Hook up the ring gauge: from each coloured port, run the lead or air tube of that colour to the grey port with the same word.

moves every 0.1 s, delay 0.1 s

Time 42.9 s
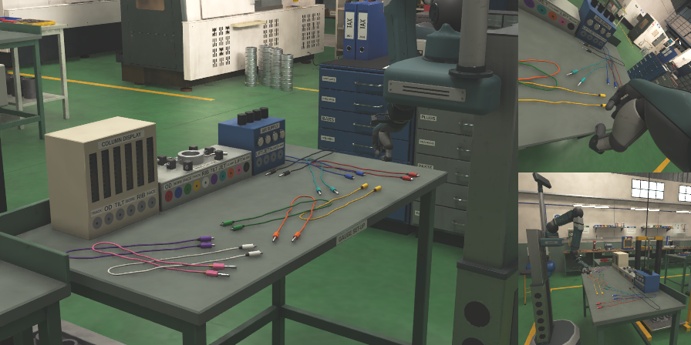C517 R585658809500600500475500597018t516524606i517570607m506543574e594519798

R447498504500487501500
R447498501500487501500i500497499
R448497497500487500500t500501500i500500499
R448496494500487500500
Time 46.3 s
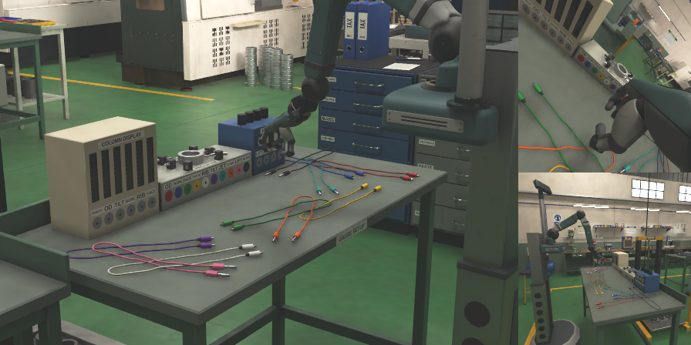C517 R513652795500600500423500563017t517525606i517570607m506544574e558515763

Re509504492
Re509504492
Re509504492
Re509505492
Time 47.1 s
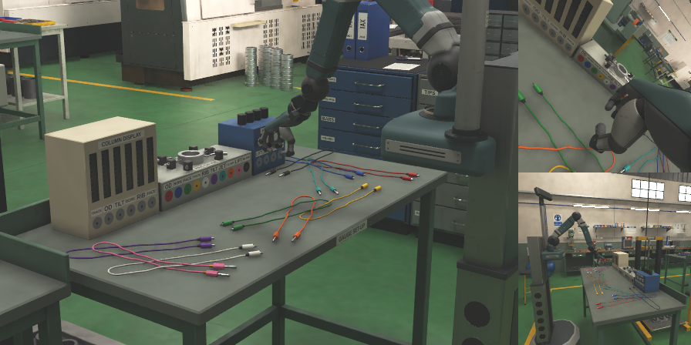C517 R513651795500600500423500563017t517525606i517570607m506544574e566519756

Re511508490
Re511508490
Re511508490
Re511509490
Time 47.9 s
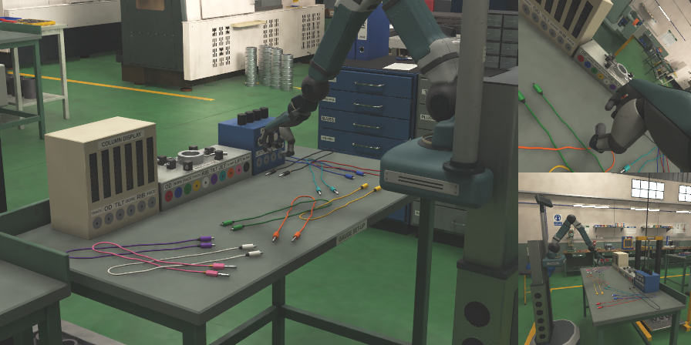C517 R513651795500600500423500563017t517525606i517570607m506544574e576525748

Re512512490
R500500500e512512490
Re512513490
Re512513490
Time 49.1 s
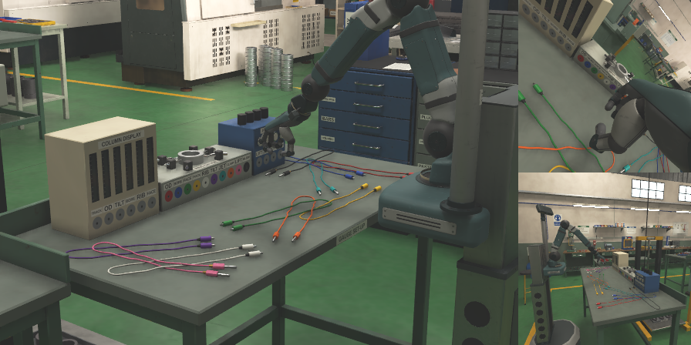C517 R513651795500600500423500563017t517525606i517570607m506544574e588540738

R500501500e503505497
Re503505498
hold
hold
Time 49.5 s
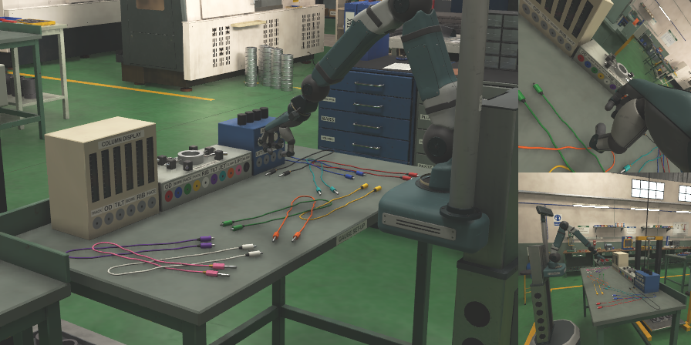C517 R513652795500600500423500563017t517525606i517570607m506544574e590542737

hold
hold
R507500508501495493500t501501500i500499500
R516500517501490486500t501505499i501496499m500500498
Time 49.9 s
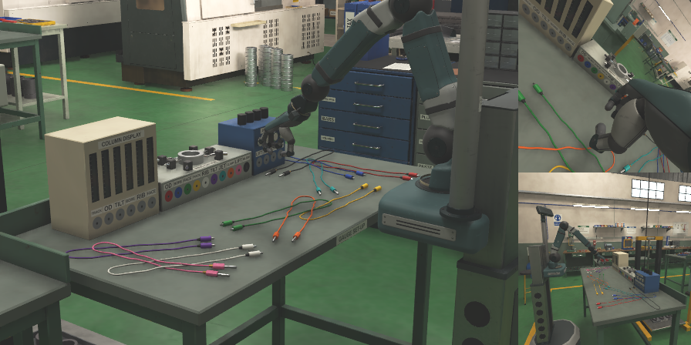C517 R514652795501600500422501562017t517525606i517570607m506544574e590542737

R522501523501485481500t500502500i500498500m500500499
R527501526500481479500t500505498i500495498m500500497
R530500527498479478500t500498501i500501501m500500501
R533500527496478479500t500498501i500501501
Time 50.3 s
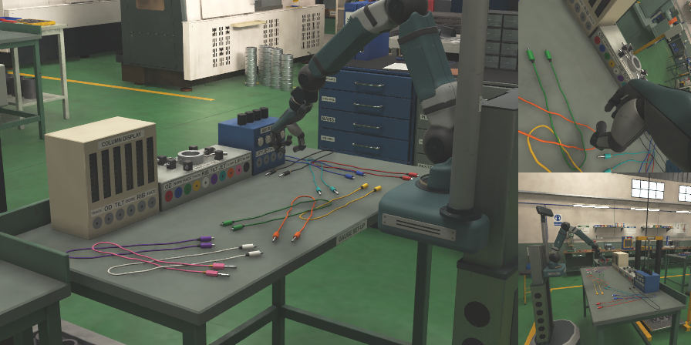C517 R525652805529596505413524542011t517529605i518566606m506544572e588544742

R534501526494477481500
R535501524492477482500
R537501522490476484500
R537501520489476486500
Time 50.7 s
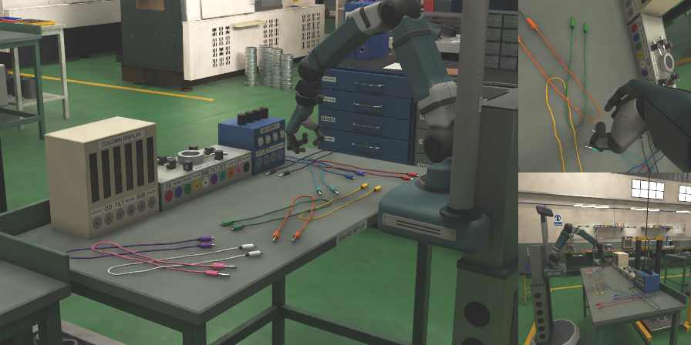C517 R540651816552585510415551508014t517526606i517568608m506544574e586548750

R532500517489480490500
R524500512491485493500
R513500506494491496500
R504500501
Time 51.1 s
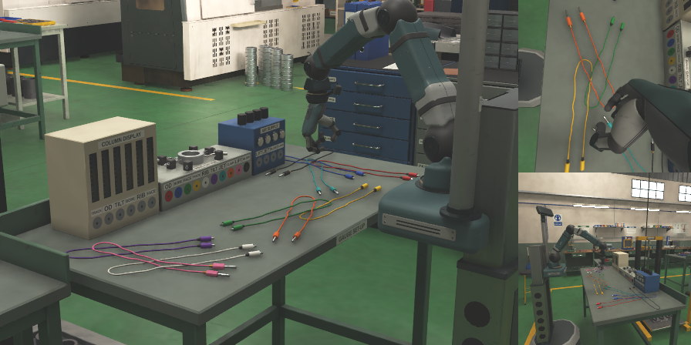C517 R553651822560579513424561477015t517526606i517568608m506544574e586552759

hold
hold
R500500500
B506500497
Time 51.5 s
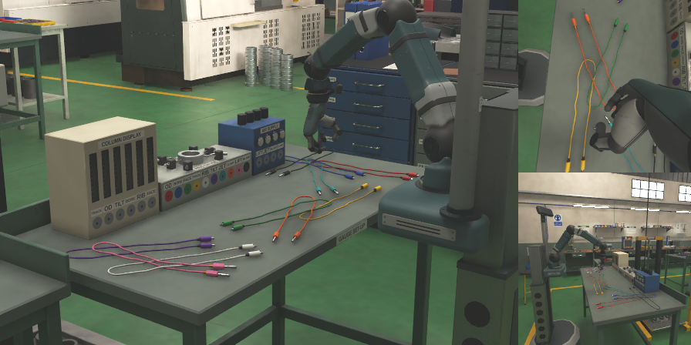C517 R553651822560579513425561476015t517526606i517568608m506544574e585552760

B518500492
B531500487
B541499482
B550499478
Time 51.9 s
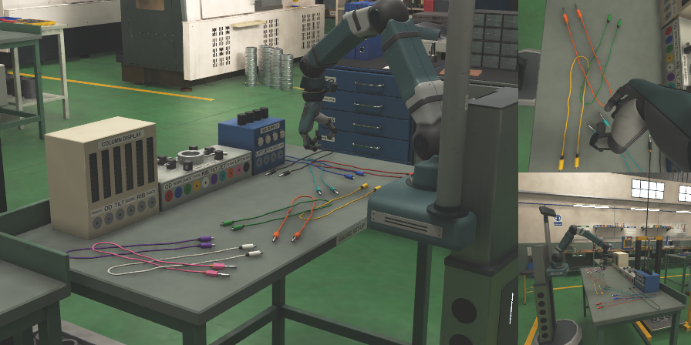C517 R549651829560579511424561478015t517526606i517568608m506544574e581552765

R501500501 B558499475
B563499474
B565498472
B564498472
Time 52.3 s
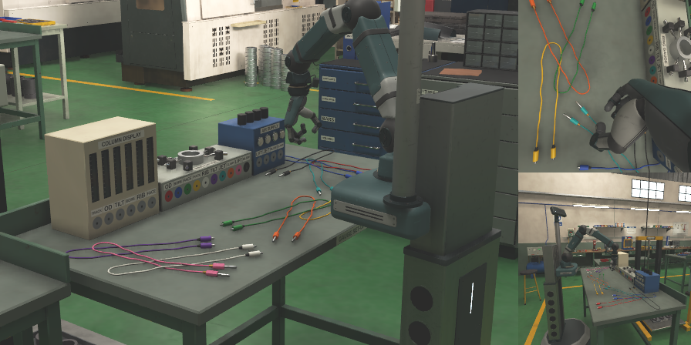C517 R539651851561579507423561484015t517526606i517568608m506544574e567552783

B561498474
B555499478
B548499481
B538499484
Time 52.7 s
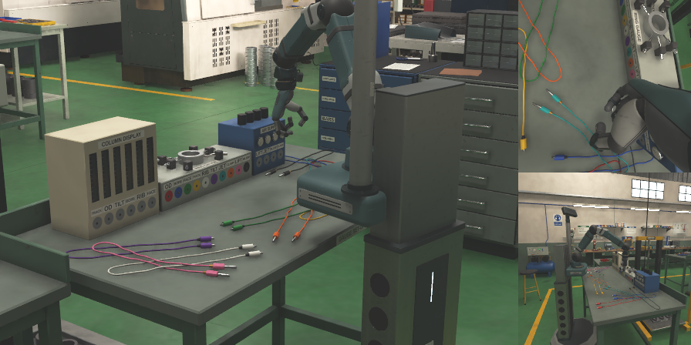C517 R530651874562579502422561489015t517526606i517568608m506544574e552552804

R500500499 B526499488
B514500495
hold
hold
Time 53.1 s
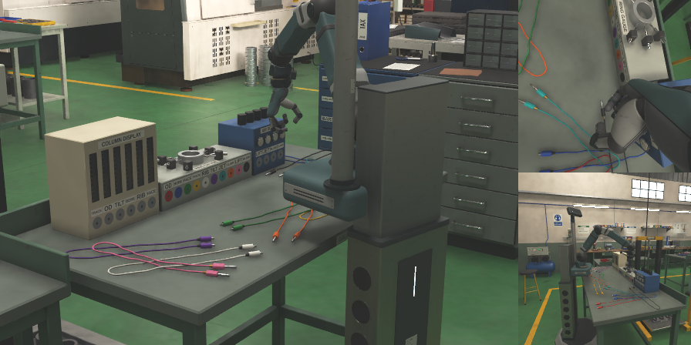C517 R527652883562579500422561492015t517526606i517568608m506544574e546552815

hold
hold
hold
R514508502494492499500
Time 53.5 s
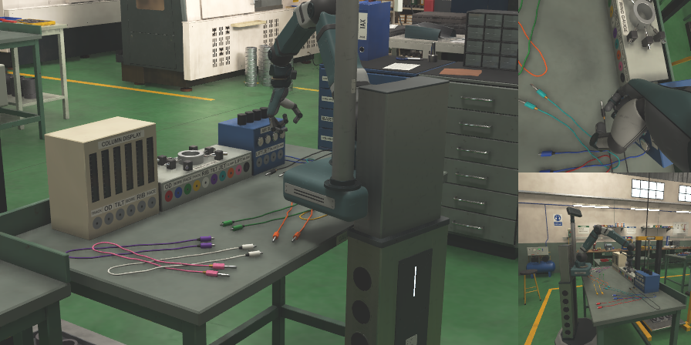C517 R527651883562579500421561492015t517526606i517568608m506544574e546552815

R529516504488484498500
R540523506483478499500
R546525505479476502500
R548526502478475505500
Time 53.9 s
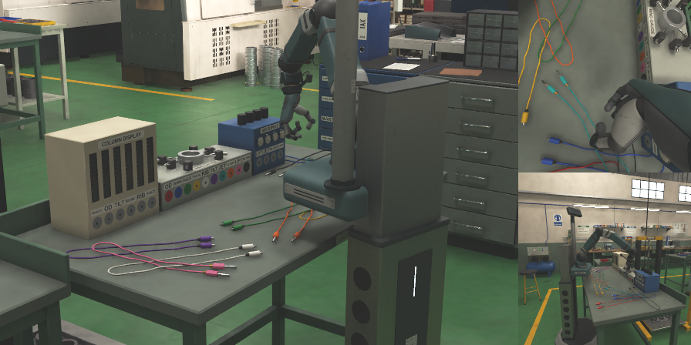C517 R541659884562578501428557461015t517526606i517568608m506544574e548557822

R547526501478476509500
R547526499477478512500
R546527497478480515500
R540530496481483516500
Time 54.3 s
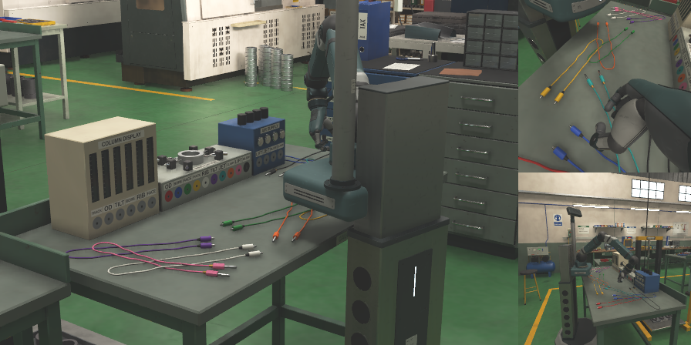C517 R562670884550586492442527423015t517526606i517568608m506544574e556570836

R531533496485488515500
R518534497490493510500
R507531498496496505500
R501518499
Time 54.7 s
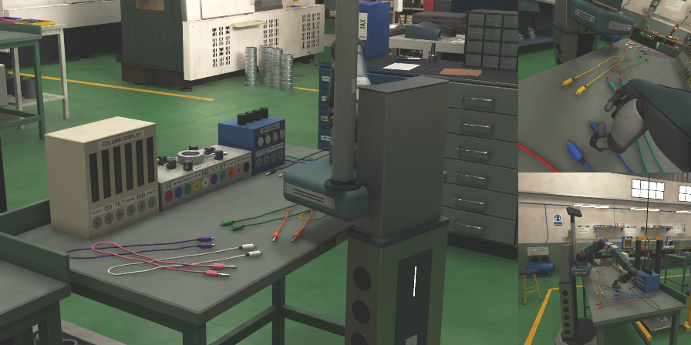C517 R574685882535592481452500412015t517526606i517568608m506544574e565584846

R499505500500500500500
R499500500
R499500500
hold
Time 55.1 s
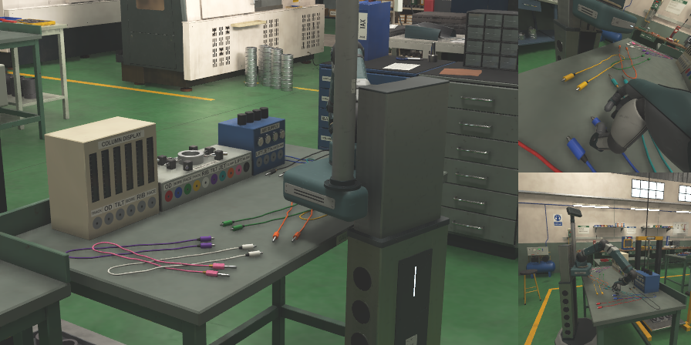C517 R574688882534592481453500412015t517526606i517568608m506544574e565588847

hold
hold
hold
R499499500
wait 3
R502509502
